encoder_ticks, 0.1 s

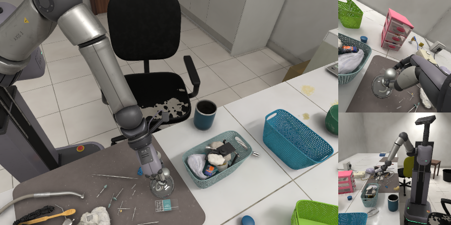R joints 135 12 -31 111 60 15 12, 445 -462 113, 37 -3 -93, -8 -100 0, 19, tips 13 17 104, 12 60 105, 5 37 56, -9 35 49. Torso joints 748. Camera 356 -743 703, 21 63 -74, 96 -27 4
3589,2179,1692,3308,2734,2214,2189,19,13,17,104,12,60,105,5,37,56,-9,35,49,748

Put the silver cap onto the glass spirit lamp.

3428,2007,1553,3250,2890,1987,2177,4,15,32,101,15,45,101,5,37,54,-9,36,48,748
